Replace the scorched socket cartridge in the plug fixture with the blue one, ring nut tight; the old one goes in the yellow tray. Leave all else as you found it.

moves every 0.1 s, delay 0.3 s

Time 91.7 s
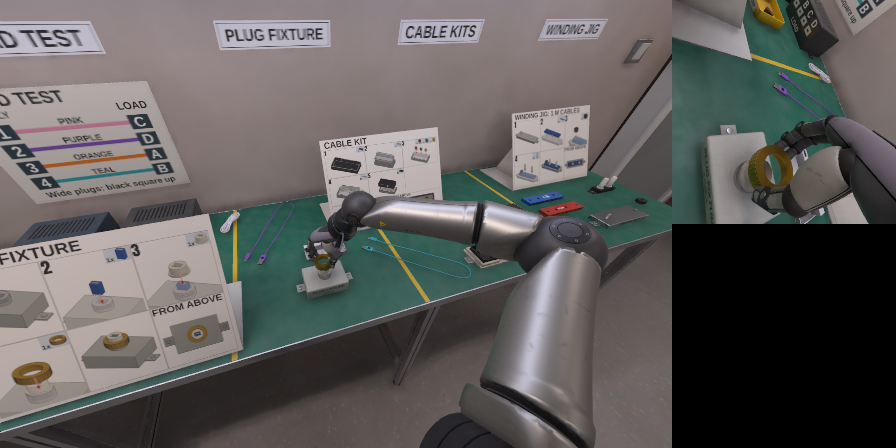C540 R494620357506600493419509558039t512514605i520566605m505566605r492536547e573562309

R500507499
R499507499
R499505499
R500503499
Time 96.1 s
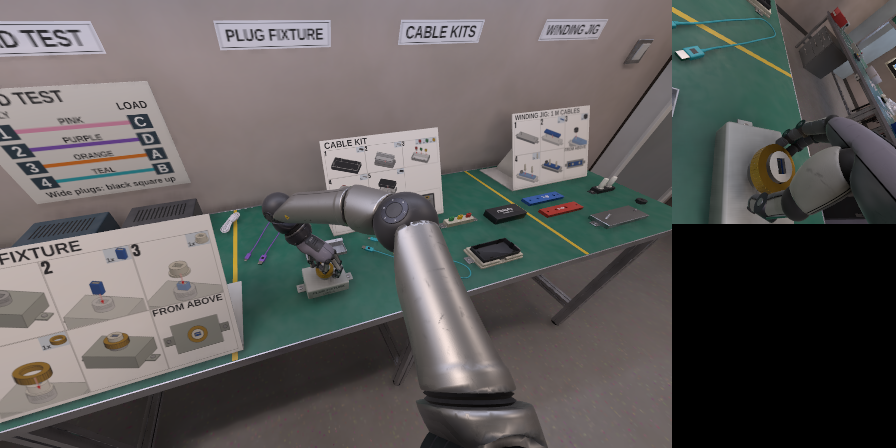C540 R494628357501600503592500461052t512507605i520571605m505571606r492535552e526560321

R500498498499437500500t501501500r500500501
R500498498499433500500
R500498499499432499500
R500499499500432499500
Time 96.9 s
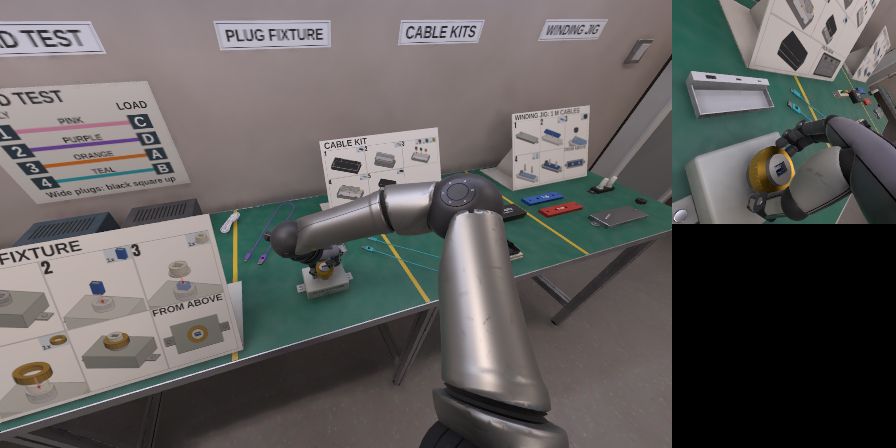C540 R494628357498600501556500583051t513508605i520571605m505571606r492534555e547551316

R499499499500435500500
R499499499500439500500
R500499500501444500500
R500499501501451500500
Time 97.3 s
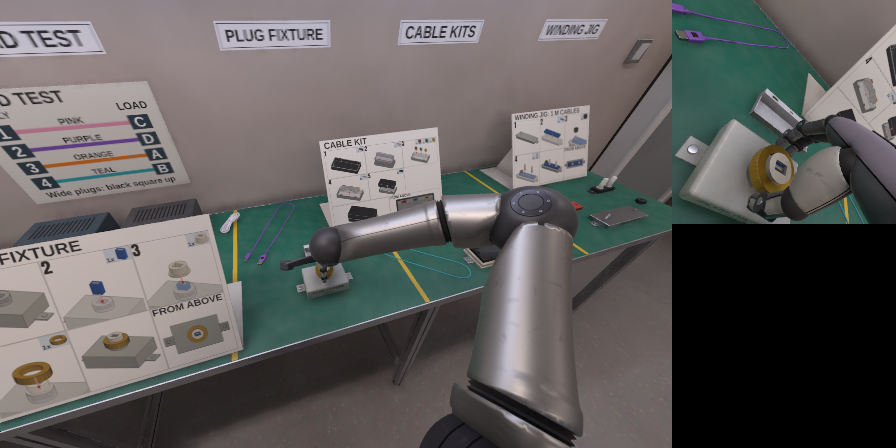C540 R494628356500600499477501597051t513508605i520571605m505571606r492534555e566554311

R499498501502460500500
R499499500501474501500
R499499500
hold
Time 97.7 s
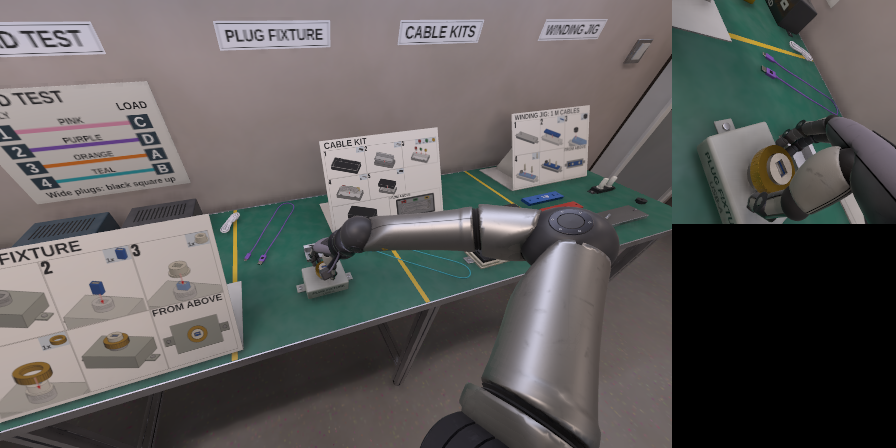C540 R494627356500600500426500567051t513508605i520571605m505571606r492534555e573558308

hold
hold
hold
hold
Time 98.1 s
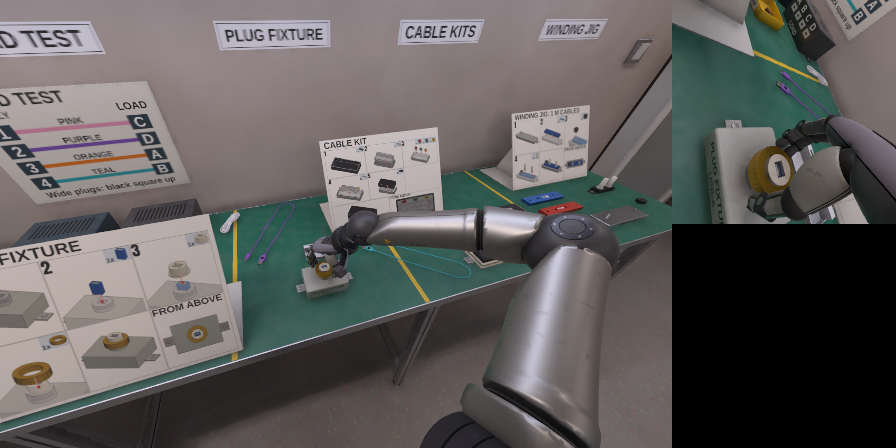C540 R494627357499600500419499558051t513508605i520571605m505571606r492534555e574560308

R500500499
R500500499500500499500
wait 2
Ri500499500m500499500
Rt500509500i500491500m500490500
Rt500502500i500499500m500498500
Rt500507500i499497500m500497499r500500499
Rt501513498i499494499m500495498r500500498
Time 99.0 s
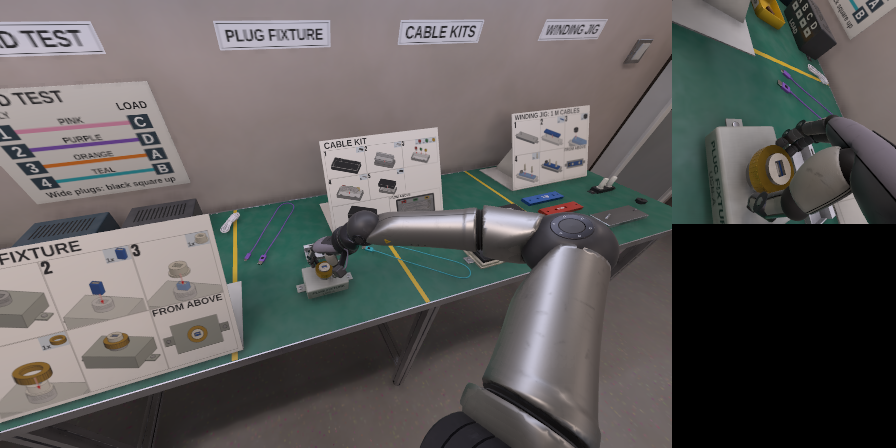C540 R494628357500600500419500558048t513509605i520569605m505569606r492534555e574560308

Rt501519497i499490499m500491498
Rr500500498
R499499500500508500500t501519496i499490499m500490498r500500498
R499500499500520500500r500500498
R499500499500535500500r500500498e490488502
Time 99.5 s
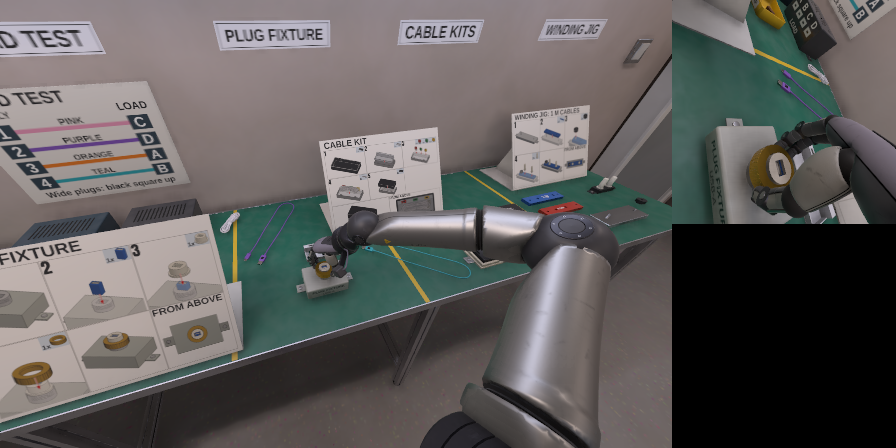C540 R494628356500600500419500558039t513514605i520566605m505566605r492534553e574560308

R499500499500548500500r500500498
R499500500500557500500
R499500500501564500500r500500498e461484515
R499499500501567500500
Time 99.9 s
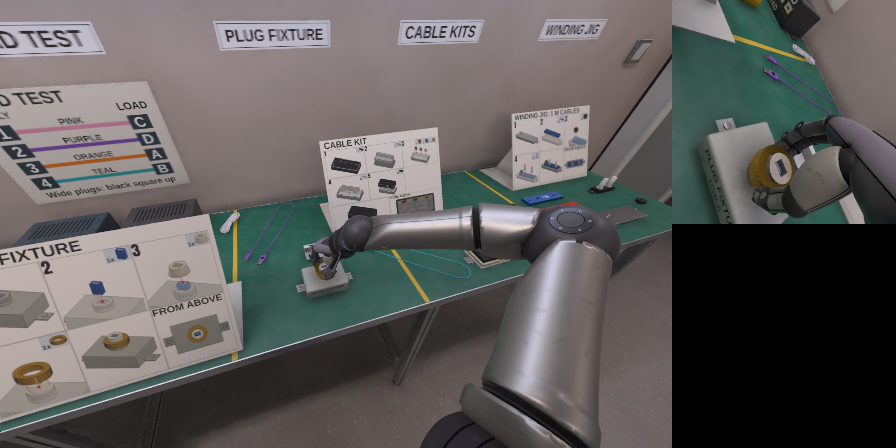C540 R494628356500600499443501582039t512514604i520566605m505566605r492534551e571556308

R499499500501569500500
R500500500501569500500t502519496r500501498
R500500500500569500500
R500500500500569500500
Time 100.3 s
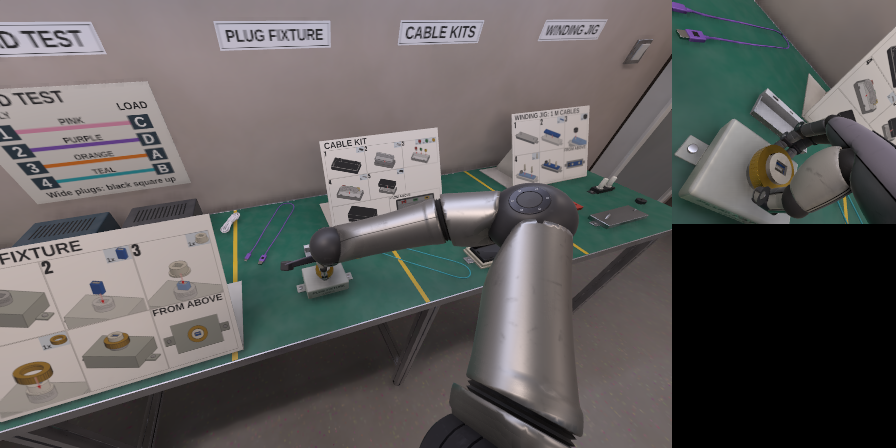C540 R494628357500600500517500599039t512514604i520565605m505565605r492534549e556550314

R500499499500569500500
R500499499500569500500t503520496m500492498r500501500
R500500499500569500500
R499500499500565500500
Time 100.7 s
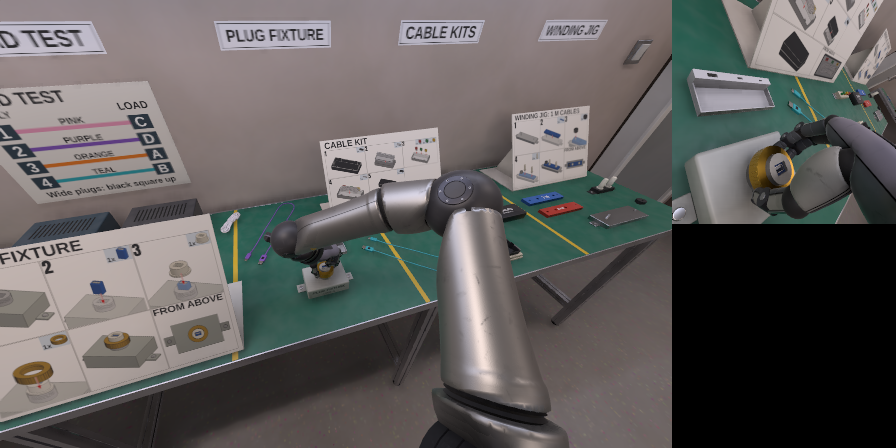C540 R494628357500600500584500555039t512513604i520565605m505565605r492535547e537551318

R500499499500556500500
R500499499500542501500t501512498i499495499m500495499
R500499499500524501500t500502500i500499500m500499500
Rt500499500i500501500m500501500
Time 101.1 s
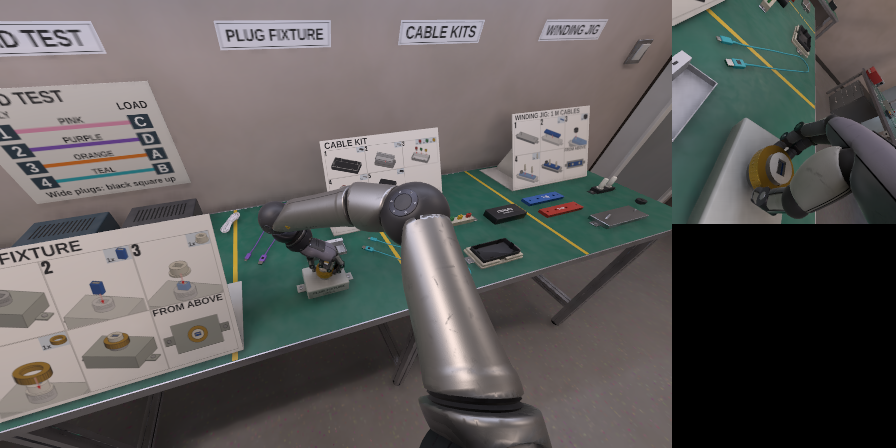C540 R494628356500600500598500480039t513513605i520565605m505565605r492536547e527557320

Rt500497500i500502500m500502500
Rt501497500i500504500m500503500
Rt501496500i500505500m500505500r500499501
Rm500504500r500499504
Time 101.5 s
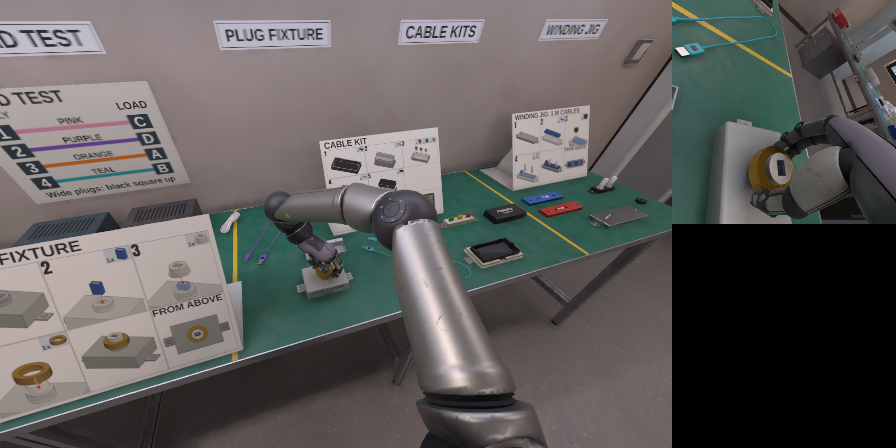C540 R494628356500600500592500460044t512510605i520567605m505567605r492536547e525559320

Rt500498500r500498505
R499499499500495500500r500499505
R499499499500484500500r500499504
R499499499500468500500r500500503
R500499499500452500500
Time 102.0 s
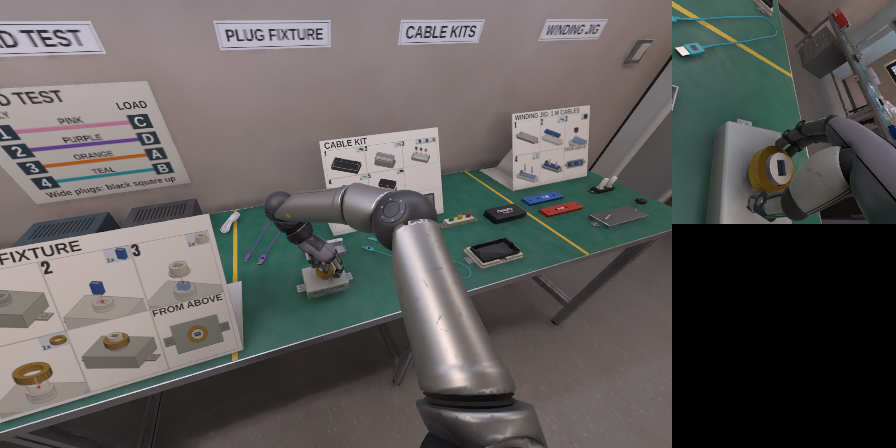C540 R494628356500600500592500460051t513507605i520571606m505571605r492534551e526559320

R500499499500440500500
R500499499500434500500r500500501
R500499499501432500500
R499498498501432500500
